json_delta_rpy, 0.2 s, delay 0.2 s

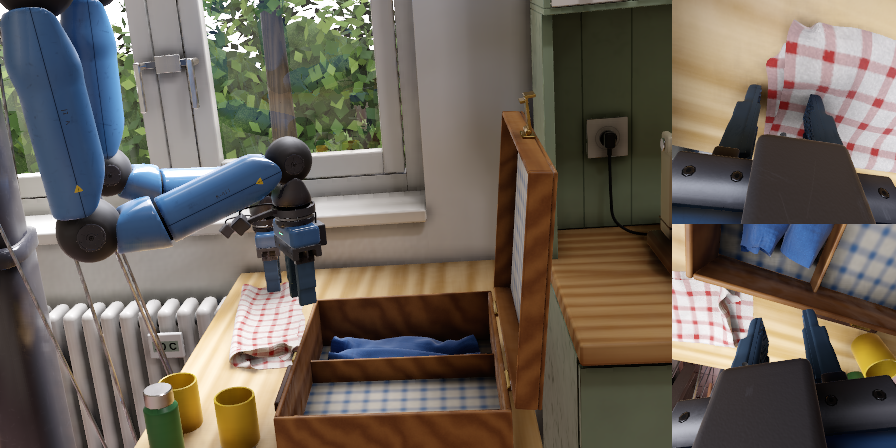R 397 -145 153, -1 0 -100, 28 -96 0, 35. L 347 298 18, 0 0 -100, -8 -100 0, 42. Base. Camera 371 -1479 659, 7 96 -28, 99 -10 -10

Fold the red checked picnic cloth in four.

{"left": {"position": {"x": -0.7, "y": 0.2, "z": -1.4}}}
